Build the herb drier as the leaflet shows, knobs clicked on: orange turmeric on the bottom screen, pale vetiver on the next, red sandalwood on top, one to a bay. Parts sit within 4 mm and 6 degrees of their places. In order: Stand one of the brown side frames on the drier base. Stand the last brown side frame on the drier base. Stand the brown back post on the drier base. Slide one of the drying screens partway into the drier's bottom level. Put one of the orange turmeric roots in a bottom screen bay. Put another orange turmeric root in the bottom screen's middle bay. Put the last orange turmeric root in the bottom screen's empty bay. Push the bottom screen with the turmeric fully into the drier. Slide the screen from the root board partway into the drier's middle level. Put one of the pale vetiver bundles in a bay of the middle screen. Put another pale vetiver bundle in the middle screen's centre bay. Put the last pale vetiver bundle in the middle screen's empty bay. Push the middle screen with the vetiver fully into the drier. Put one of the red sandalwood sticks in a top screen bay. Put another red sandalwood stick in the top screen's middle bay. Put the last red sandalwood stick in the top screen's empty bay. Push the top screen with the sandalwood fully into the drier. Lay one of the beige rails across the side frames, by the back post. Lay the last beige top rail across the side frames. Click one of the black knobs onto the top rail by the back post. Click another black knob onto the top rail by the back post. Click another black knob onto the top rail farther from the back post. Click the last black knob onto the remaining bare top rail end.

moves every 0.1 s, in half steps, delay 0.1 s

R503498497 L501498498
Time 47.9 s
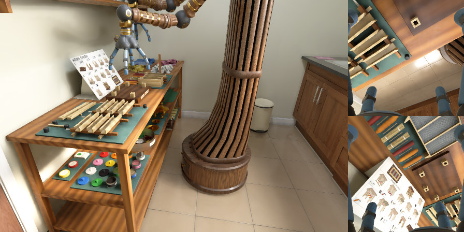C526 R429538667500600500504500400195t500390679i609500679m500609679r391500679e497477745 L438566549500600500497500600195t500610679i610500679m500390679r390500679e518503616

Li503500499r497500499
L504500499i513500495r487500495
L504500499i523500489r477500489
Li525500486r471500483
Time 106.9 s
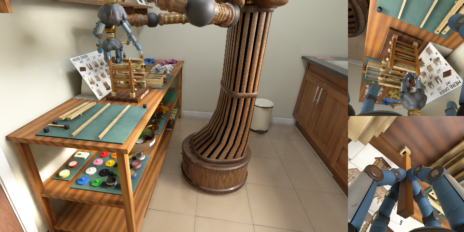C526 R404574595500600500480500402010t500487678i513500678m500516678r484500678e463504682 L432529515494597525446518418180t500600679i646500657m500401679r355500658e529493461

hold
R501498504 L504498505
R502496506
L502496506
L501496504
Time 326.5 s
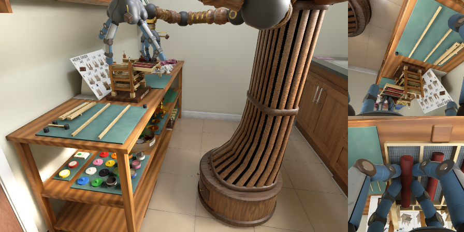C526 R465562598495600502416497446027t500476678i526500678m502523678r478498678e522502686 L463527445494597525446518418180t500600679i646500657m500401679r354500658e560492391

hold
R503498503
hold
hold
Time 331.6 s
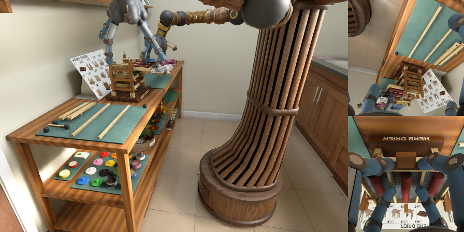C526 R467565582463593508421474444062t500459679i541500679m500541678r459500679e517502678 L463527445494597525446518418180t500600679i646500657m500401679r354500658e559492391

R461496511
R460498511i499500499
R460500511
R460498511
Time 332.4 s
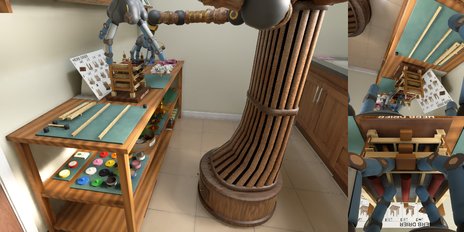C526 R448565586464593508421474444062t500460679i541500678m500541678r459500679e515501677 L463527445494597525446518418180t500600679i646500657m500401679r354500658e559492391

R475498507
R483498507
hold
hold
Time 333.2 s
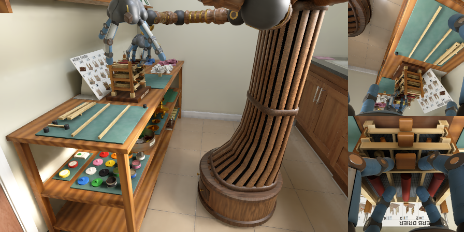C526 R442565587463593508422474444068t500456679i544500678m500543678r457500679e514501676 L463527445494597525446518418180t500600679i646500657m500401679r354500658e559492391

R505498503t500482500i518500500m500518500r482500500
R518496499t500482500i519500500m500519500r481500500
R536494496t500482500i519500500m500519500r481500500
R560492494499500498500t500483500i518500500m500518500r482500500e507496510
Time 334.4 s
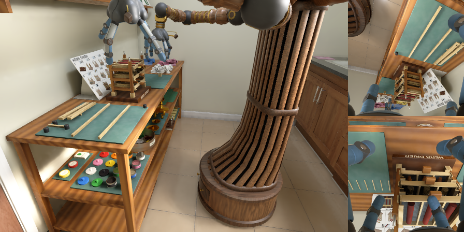C526 R478559605491600500422493438140t500420679i579500679m500579679r421500679e531501695 L463527446494597525446518418180t500600679i646500657m500401679r354500658e559492391

R534466578496464495500e568488552
R525466568498464501500
R520468563497464503500
R517468560497464505500
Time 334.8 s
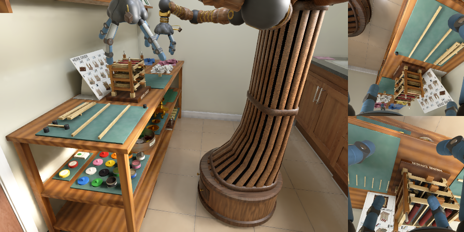C526 R485552621493600495441492420140t500420679i579500679m500579679r421500679e547499707 L463527446494597525446518418180t500600679i646500657m500401679r354500658e559492391

R516468558498464507500
R516468558498464507500e557498528
R518468557498464507500
R518468557498464507500
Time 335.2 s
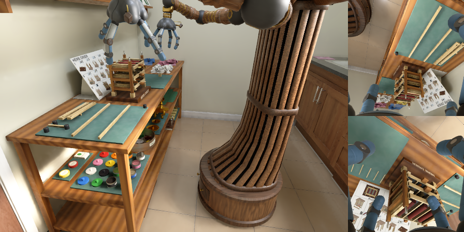C526 R488544633490599491467488407140t500420679i579500679m500579679r421500679e562500714 L463527446494597525446518418180t500600679i646500657m500401679r354500658e559492391

R516470558495464505500
R516470558495464505500
R516470558498464507500
R516468558498464507500e542504511
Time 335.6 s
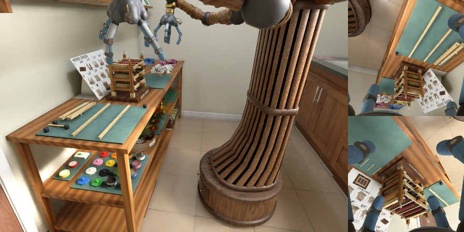C526 R491538646489598484495483401140t500420679i579500679m500579679r421500679e575503719 L463527446494597525446518418180t500600679i646500657m500401679r354500658e559492391

R518468557498464507500e540498510
R517470553498466507500e542484511
R513474546497470505500e538470510
R510478535499478504500e524474506
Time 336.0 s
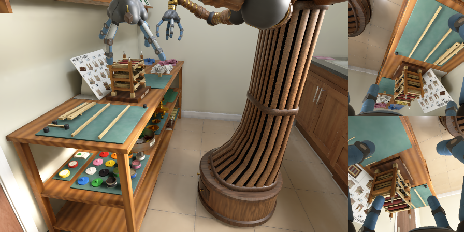C526 R494531658488597479523482404140t500420679i579500679m500579679r421500679e585503721 L463527446494597525446518418180t500600679i646500657m500401679r354500658e559492391

R508488523499486502500
R505494511
R503496503
hold
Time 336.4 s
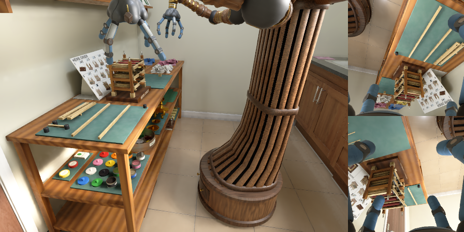C526 R495529662489597476532481407140t500420679i579500679m500579679r421500679e590500722 L463527446494597525446518418180t500600679i646500657m500401679r354500658e559492391

hold
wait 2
R501500498
hold
R503498497
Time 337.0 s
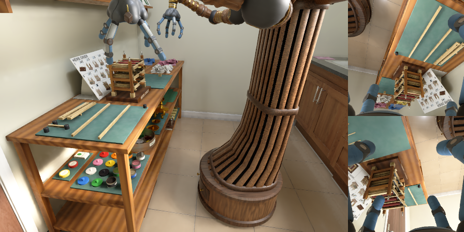C526 R495529662489597477531481407140t500420679i579500679m500579679r421500679e590500722 L463527446494597525446518418180t500600679i646500657m500401679r354500658e559491391

hold
hold
hold
B502501499
B508504497
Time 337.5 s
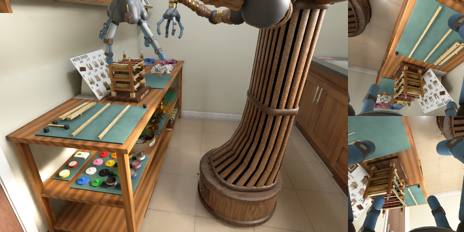C526 R496529662489597477531481407140t500420679i579500679m500579679r421500679e590500722 L463527446494597525446518418180t500600679i646500657m500401679r354500658e559491391

B517508493
B526512490
B533516487
B539518485
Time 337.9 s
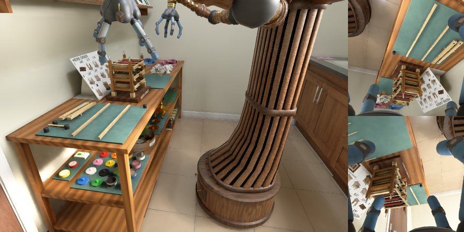C526 R492529662488597477529481406140t500420679i579500679m500579679r421500679e586500720 L455527446494597525444518419180t500600679i646500657m500401679r354500658e549492389

B544520483
B546521481
B546521481
B545521482
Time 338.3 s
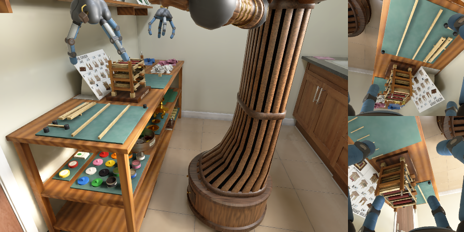C526 R478529659487597478525481405140t500420679i579500679m500579679r421500679e576500713 L430527446496597525440518422180t500600679i646500657m500401679r354500658e522492384

B542520483
B538517485
B532514487
B524511490
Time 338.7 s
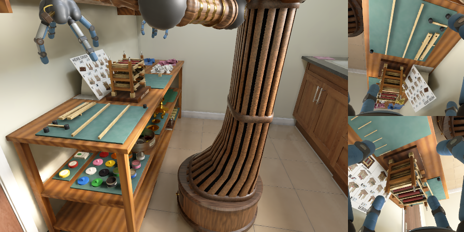C526 R465529657486597478520481404140t500420679i579500679m500579679r421500679e567500706 L406527447497597526436518425180t500600679i646500657m500401679r354500658e496491381

B515507494
B506503498
hold
hold
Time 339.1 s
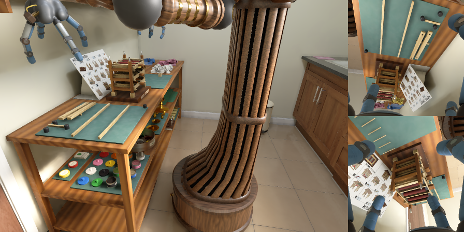C526 R460529657486597479518481403140t500420679i579500679m500579679r421500679e563500704 L397527448498597526435518426180t500600679i646500657m500401679r354500658e485491380

hold
hold
hold
hold
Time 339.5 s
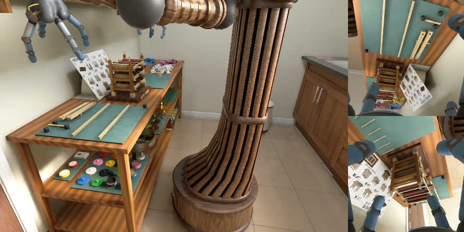C526 R461529657486597479518481403140t500420679i579500679m500579679r421500679e562500704 L397527448498597526435518426180t500600679i646500657m500401679r354500658e485492380

hold
hold
hold
hold
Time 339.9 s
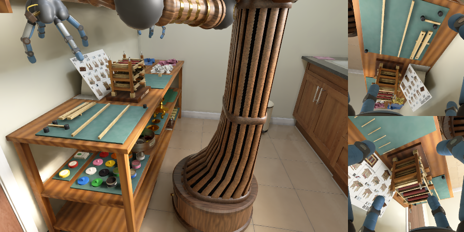C526 R461529657486597479518481403140t500420679i579500679m500579679r421500679e563500704 L397527448498597526435518426180t500600679i646500657m500401679r354500658e485491380

Lt500501500i496500504m500498500r504500503
Lt500504500i485500511m500495500r514500511
Lt500508500i472500518m500492500r527500517
Lt500508500i469500518m500492500r531500518
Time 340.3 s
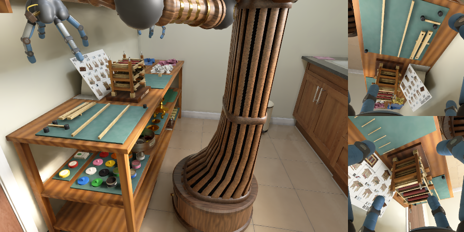C526 R461529657486597479518481403140t500420679i579500679m500579679r421500679e563500704 L397527448498597526435518426186t500603679i638500664m500397679r362500663e485491380

Li477500511r524500512
hold
hold
hold
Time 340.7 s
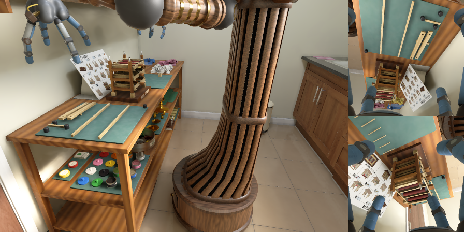C526 R461529657486597479518481403140t500420679i579500679m500579679r421500679e563500704 L397527448498597526435518426195t500609679i611500678m500390679r389500678e485491380

L503508510500494500500t500498500i497500500m500503500r503500500
L503520520498488499500t500492500i491500500m500508500r508500500
L501536535495480497500t500489500i487500500m500512500r512500500
L500548546495472497500t500490500i488500500m500512500r512500500
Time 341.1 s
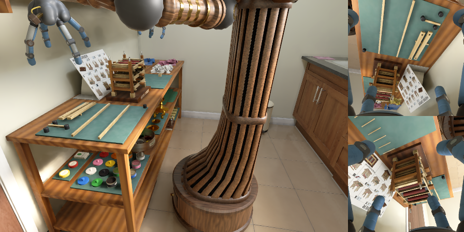C526 R461529657486597479518481403140t500420679i579500679m500579679r421500679e563500704 L398529450497597525438518423193t500607679i606500679m500394679r394500679e485492380

L503556555495468497500t500492500i488500500m500512500r512500500
L502560560493466498500t500494500i488500500m500512500r512500500
L503562562493464498500t500495500i488500500m500512500r512500500e467508524
L503562562493464498500t500494500i488500500m500512500r512500500
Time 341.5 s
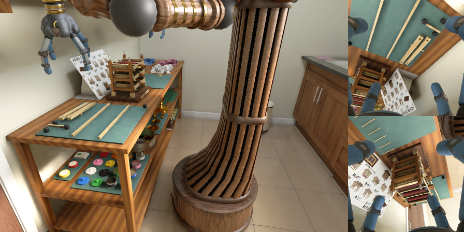C526 R461529657486597479518481403140t500420679i579500679m500579679r421500679e563500704 L397542462494598519459515410166t500594679i591500679m500409679r409500679e480496384

L503560562495464495500t500493500i488500500m500512500r512500500
L501560562495464495500t500492500i488500500m500512500r512500500
L500564560493464498500t500491500i488500500m500512500r512500500
L500562560493464498500t500490500i488500500m500512500r512500500e457518545
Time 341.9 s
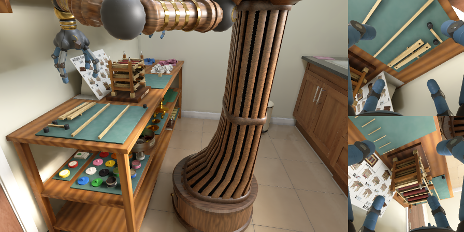C526 R461529657486597479518481403140t500420679i579500679m500579679r421500679e562500704 L397556476493599512486511402143t500586679i576500679m500424679r423500679e472499391

L502560560493464498500t500490500i488500500m500512500r512500500e456518550
L502562560493464498500t500490500i488500500m500512500r512500500e455520554
L503564562495464497500t500491500i488500500m500512500r512500500e457526555
L501562562495464497500t500489500i488500500m500512500r512500500
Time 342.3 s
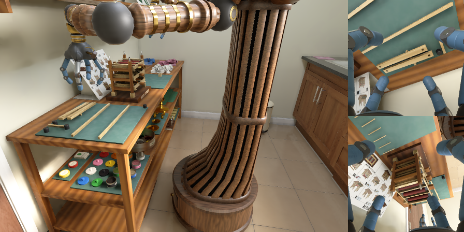C526 R461529657486597479518481403140t500420679i579500679m500579679r421500679e562500704 L397570489494600504515505401117t500574679i562500679m500437679r437500679e463503401

L500560560493464498500t500488500i488500500m500512500r512500500
L501562558493464498500t500488500i488500500m500512500r512500500
L501558556495466497500t500487500i488500500m500512500r512500500
L501550549495470497500t500487500i488500500m500512500r512500500e471524560
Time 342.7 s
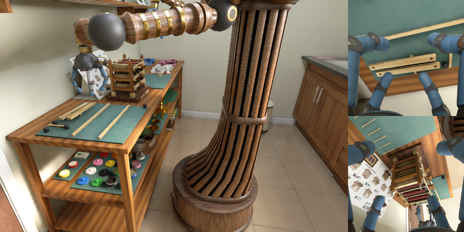C526 R461529658486597479518481403140t500420679i579500679m500579679r421500679e562500704 L397584503496600498542500409089t500560679i548500679m500451679r451500679e454510415

L502536537496478499500t500487500i488500500m500512500r513500500
L502524522498486501500t500487500i495500500m500506500r506500500
L503512510500494500500t500487500i495500500m500506500r506500500
Lt500497498i495500498m500505498r505500498
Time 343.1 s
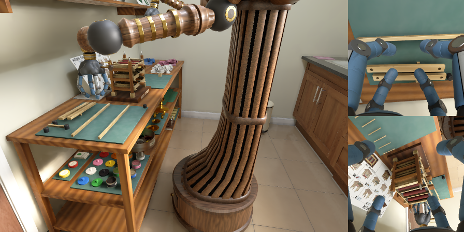C526 R461529658486597479518481403140t500420679i579500679m500579679r421500679e562500704 L397593512499600494558496418060t500544679i536500679m500464679r465500679e449514425

Lt500489495i480500492m500519492r519500492
Lt500495500i499500500m500501500r501500500
Lt500491498i491500496m500510496r510500496
Lt500484493i482500490m500519490r519500490
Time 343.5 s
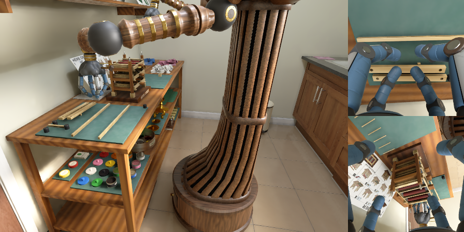C526 R461529657486597479518481403140t500420679i579500679m500579679r421500679e562500704 L397594512499600494558496419037t500533676i524500675m500476675r476500675e449515425

L501498496t500501501i506500502m500494502r493500502
L500498494
Li518500508m500482508r482500508
Lt500504502
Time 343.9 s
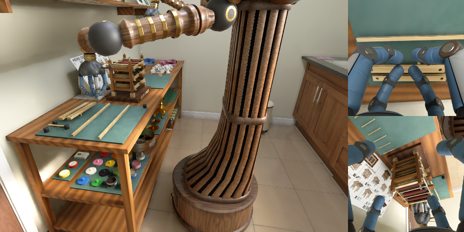C526 R461529658486597478518481403140t500420679i579500679m500579679r421500679e562500704 L397594512499600494558496419034t500529677i525500675m500476676r475500676e449515425

hold
Li501500501
L496504499
L482512501
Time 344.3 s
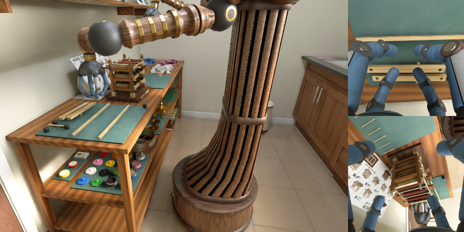C526 R461529658486597479518481403140t500420679i579500679m500579679r421500679e562500704 L396594511499600494558496419045t500533679i533500679m500468679r468500679e449515425

L461522502
L441532504e483512544
L427544508e481516557
L422552509e481522566
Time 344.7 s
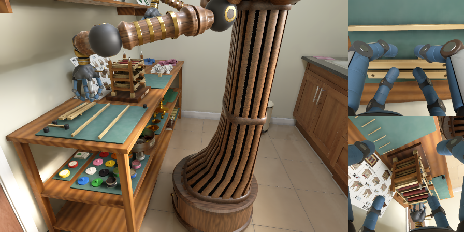C526 R461529657486597479518481403140t500420679i579500679m500579679r421500679e562500704 L386600513500600494558495419045t500533679i533500679m500468679r468500679e447517431

L437556505e487528558
L467556501e494528539
L489548499e500524521
L501536498
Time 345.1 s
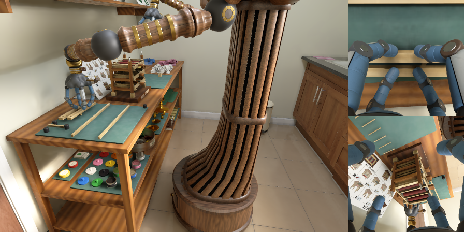C526 R460529658486597479518481403140t500420679i579500679m500579679r421500679e562500704 L374612514500600494558495419045t500533679i533500679m500468679r468500679e444522442

L501520498
hold
L502500499
L504500499
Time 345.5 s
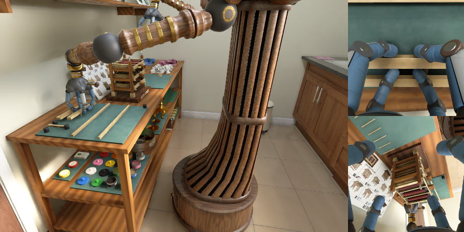C526 R461529658486597479518481403140t500420679i579500679m500579679r421500679e562500704 L374616514499600494558496419045t500533679i533500679m500468679r468500679e445524443

Lr499500501
Lt500495500i495500500m500504500r504500500
hold
Lt500495500i494500500m500505500r505500500
